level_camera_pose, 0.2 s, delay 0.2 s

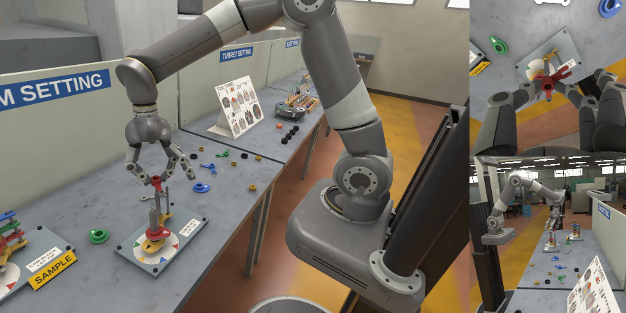R -188 424 593, 9 99 -10, 91 -4 41, 22, tips 0 -24 175, 30 95 176, 0 21 177, -30 95 176. Base. Camera 1482, 4 50 87, 100 -9 0
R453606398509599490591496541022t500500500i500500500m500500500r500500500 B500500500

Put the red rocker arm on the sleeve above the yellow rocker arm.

R453608398509599490591496542007t500516494i500500501m500476490
